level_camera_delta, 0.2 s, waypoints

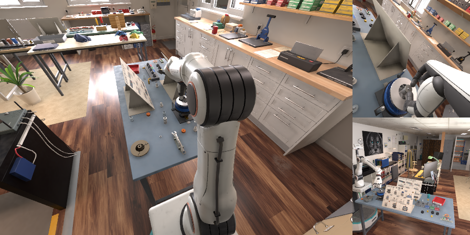R 62 531 709, 1 100 1, 61 -1 79, 7, tips 25 46 155, 25 86 157, 9 64 89, -14 61 80, -31 59 73. Base. Head -22 45. Camera 689, 0 71 71, 100 0 0

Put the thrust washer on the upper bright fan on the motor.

R499503501500500500493t502509497i502490495m500500501r500500500l501500500 B500500500
